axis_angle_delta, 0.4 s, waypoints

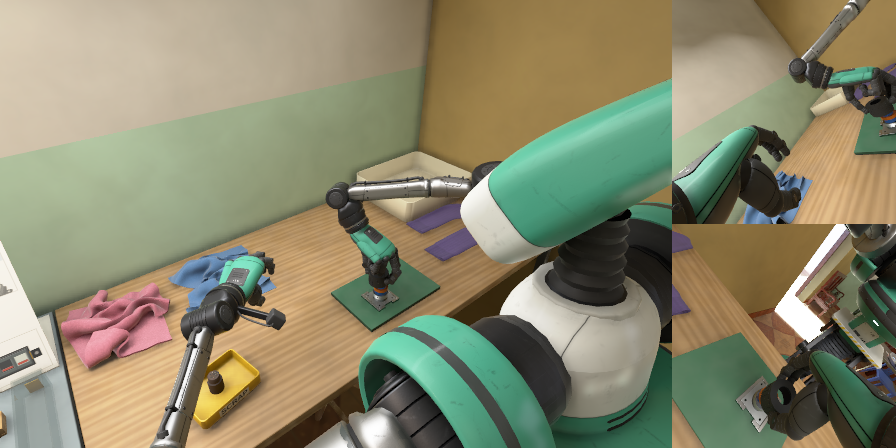R 489 -75 891, 0 0 -100, -92 -40 0, 40, tips 15 17 124, 24 72 126, 6 72 125, -10 43 56, -22 41 51. L 532 201 963, 44 -38 -81, -60 55 -58, 46, tips 15 -16 124, 24 -77 125, 6 -77 125, -10 -40 66, -22 -39 59. Base. Camera -84 403 1530, 71 -44 -55, -54 -84 -2

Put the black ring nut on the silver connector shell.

right position: -0.4 -0.3 -0.1; rotation: -0.19 0.10 0.98 3.0; gripper: 2.5; thumb: 0.2 2.3 -0.5; index: -0.2 -1.1 -0.3; middle: 0.0 -1.1 -0.4; ring: 0.0 0.0 0.0; little: 0.0 0.0 0.0
left position: 0.0 0.0 0.0; gripper: 4.7; thumb: 0.0 0.1 0.0; middle: 0.0 -0.1 0.0; ring: 0.0 0.0 0.0; little: 0.1 0.0 0.0
